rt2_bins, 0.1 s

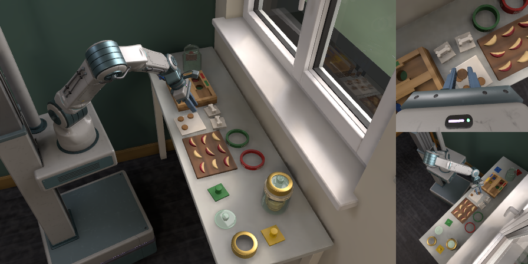R 529 -102 81, 39 -26 -88, -54 -84 1, 26. Base. Camera 26 -1118 1079, 32 63 -71, 89 -46 -1

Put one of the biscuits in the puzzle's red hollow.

0 137 143 131 128 128 134 200 128 128 128
